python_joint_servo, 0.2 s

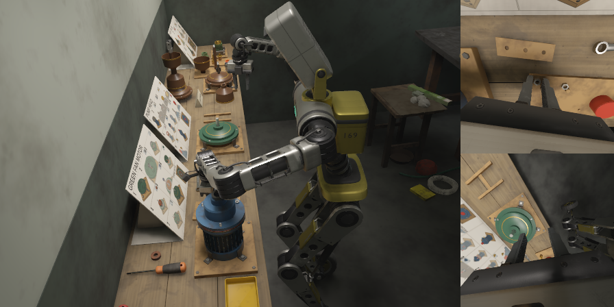R joints 103 88 -81 112 -81 110 -53, 329 -419 282, 0 0 -100, -98 19 0, 44. L joints 80 25 -104 92 81 -72 62, 439 83 29, 0 0 -100, -12 -99 0, 19. Torso joints 386. Base. Camera 195 1229 1064, 11 -81 -57, -99 -8 -8
right.servo_j([1.796, 1.537, -1.413, 1.959, -1.410, 1.922, -0.929])
right.gripper.move(0.044)
left.servo_j([1.405, 0.437, -1.818, 1.597, 1.407, -1.265, 1.088])
left.gripper.move(0.019)
torso.move(0.386)
base.move(0.000, 0.000, 0.000)

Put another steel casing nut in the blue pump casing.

left.servo_j([1.395, 0.435, -1.821, 1.591, 1.397, -1.257, 1.088])
base.move(0.000, 0.000, 0.001)
